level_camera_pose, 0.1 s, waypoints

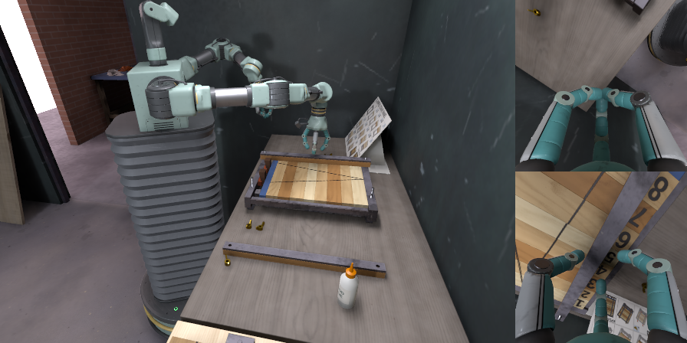R 236 520 1161, -5 100 -5, 24 6 97, 56, tips 0 -36 147, 31 18 147, -31 18 147. L 28 444 1416, 24 97 4, -63 19 -75, 0, tips 0 8 143, 6 -2 142, -6 -2 143. Base. Camera 663, -1 48 88, 100 3 0
R559630540495600495524506597056t500500500i500500500m500500500 L507611604524597504437519425000t500500500i500500500m500500500 B500500500

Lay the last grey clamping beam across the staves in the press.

R559629540495600494524507597056 L507611604524597504436519426007t500504502i505498502m496497503
